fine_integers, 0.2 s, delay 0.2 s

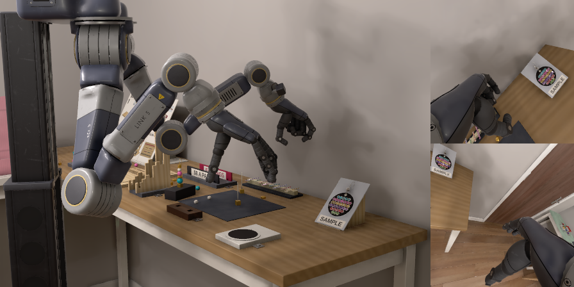R 348 -350 252, 0 0 -100, 100 0 0, 96, tips 15 -12 123, 21 106 124, 4 106 125, -13 107 122, -28 104 102. L 589 192 210, -1 0 -100, -98 -22 1, 29, tips 16 -16 113, 16 -77 107, 6 -44 74, -10 -40 66, -21 -39 59. Base. Camera 182 -1493 528, 10 98 -18, 99 -11 -2
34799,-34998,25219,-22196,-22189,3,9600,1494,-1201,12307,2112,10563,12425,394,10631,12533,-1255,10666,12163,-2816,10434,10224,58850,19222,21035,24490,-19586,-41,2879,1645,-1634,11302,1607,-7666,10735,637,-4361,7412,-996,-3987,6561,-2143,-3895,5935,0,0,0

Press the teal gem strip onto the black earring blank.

34793,-34984,25225,-22193,-22185,3,9600,1492,-1200,12307,2112,10562,12425,393,10631,12533,-1256,10666,12164,-2816,10434,10224,58295,28263,16288,25509,-18396,-19,2816,1573,-1262,10971,1616,-7799,10739,662,-4355,7395,-988,-4048,6651,-2090,-3898,6025,-11,22,1
